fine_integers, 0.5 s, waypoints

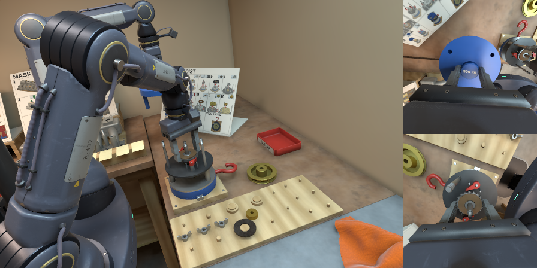R 384 86 143, 0 0 -100, -93 -37 0, 60. L 372 346 313, 0 0 -100, 0 -100 0, 43. Base. Camera 300 -563 525, 18 87 -45, 95 -28 -16
38446,8650,14306,26022,-17575,-1,6037,37214,34641,31251,-31404,7,19,4334,0,0,0

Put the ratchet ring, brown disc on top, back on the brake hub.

38424,8668,14206,26024,-17572,-5,7837,37155,34623,31390,-31420,4,21,3350,9,3,-4
